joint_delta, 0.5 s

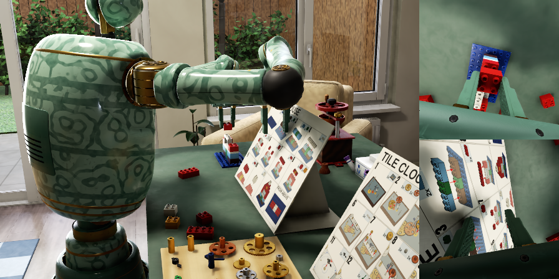R joints 101 70 -81 121 -127 122 -51, 424 -320 210, -2 0 -100, -87 49 1, 49. L joints 83 11 -64 68 110 -129 -24, 592 79 123, 0 1 -100, 87 -50 -1, 30. Torso joints 254. Base. Camera -540 -1223 560, 60 75 -27, 77 -63 -4

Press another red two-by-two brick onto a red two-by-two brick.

L498496504490488506485490 B500500500
